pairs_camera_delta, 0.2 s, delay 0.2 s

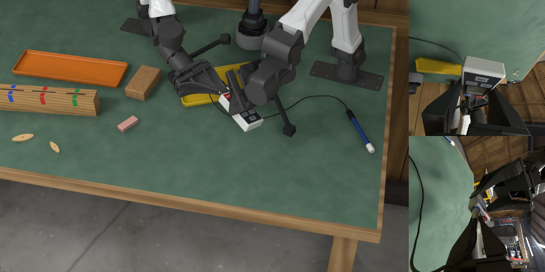R 48 -114 1664, 56 73 -38, 1 -47 -88, 11. L 88 -64 1631, -55 20 81, -75 31 -59, 55. Camera 1250, -4 -69 -72

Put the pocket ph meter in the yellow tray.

R: position x=-3 y=+2 z=-2 rotation rx=+3.4 ry=+4.5 rz=-1.7 grip=-11 | L: position x=+1 y=+1 z=-1 rotation rx=+0.0 ry=-0.1 rz=-0.2 grip=-10
